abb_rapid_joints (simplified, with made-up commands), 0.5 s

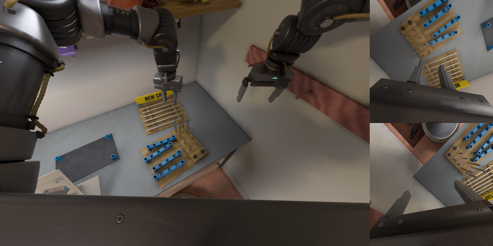R joints 130 34 -119 115 -71 26 167, 495 -255 440, 0 0 -100, 0 100 0, 110. L joints 114 5 -119 86 -66 29 159, 564 81 353, -7 1 -100, 19 98 0, 37. Torso joints 889. Base. Head 1 54. Camera 144 2 775, 57 1 -82, 2 -100 0
T_ROB_R: MoveAbsJ [129.9,33.8,-119.2,115.2,-71.2,26.0,167.4], v10, fine, tool0;
T_ROB_R: g_MoveTo 110.0;
T_ROB_L: MoveAbsJ [113.8,4.9,-119.5,85.9,-65.8,28.7,159.2], v10, fine, tool0;
T_ROB_L: g_MoveTo 37.3;
Set_torso [888.8];
Set_base [0.0,0.0,0.0];
Set_head [1.4,54.5];

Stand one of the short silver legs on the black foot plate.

T_ROB_R: MoveAbsJ [129.7,33.9,-119.2,115.4,-71.1,25.8,167.5], v10, fine, tool0;
T_ROB_L: MoveAbsJ [99.1,-2.8,-119.1,83.3,-65.4,20.4,155.6], v300, fine, tool0;
Set_torso [890.4];
Set_base [-0.1,0.0,0.0];
